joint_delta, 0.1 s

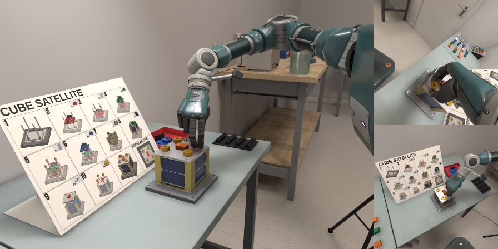R joints 107 59 -117 111 125 -50 -57, 446 -121 123, 0 1 -100, -2 100 1, 17, tips 14 31 124, 24 63 125, 7 64 125, -10 42 57, -22 41 51. Torso joints 631. Base. Camera 269 620 420, 26 -91 -31, -96 -27 -1

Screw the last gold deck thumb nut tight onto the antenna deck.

R461457547436554384328502t500499500i500501500m500501500r501500500l500499501 B500500500
